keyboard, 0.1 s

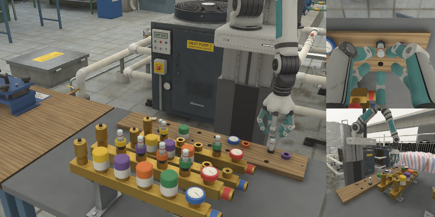R 401 600 1001, 0 100 0, 13 0 -99, 40, tips 0 -28 146, 26 -9 147, 16 22 147, -16 23 147, -26 -9 147. Base. Camera 712, 0 45 89, 100 0 0

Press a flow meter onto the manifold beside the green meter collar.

> f6 x9
